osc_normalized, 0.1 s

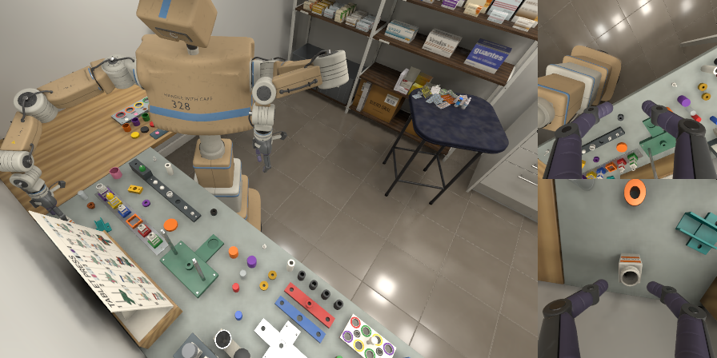R 394 -576 85, 10 -7 -99, 52 86 0, 50, tips 0 -33 146, 0 34 146. L 286 244 301, 1 0 -100, 93 36 1, 37, tips 0 27 146, 0 -27 147. Base. Camera 944 227 1081, -60 4 -80, 2 100 4

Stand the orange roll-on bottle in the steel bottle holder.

[-0.002, 0.001, 0.002, 0.000, 0.000, 0.000, 0.20, 0.000, 0.000, 0.000, 0.000, 0.000, 0.000, 0.000, 0.000, 0.000, 0.000, 0.000, 0.000, 0.41, 0.000, 0.000, 0.000, 0.000, 0.000, 0.000, 0.000, 0.000, 0.000]
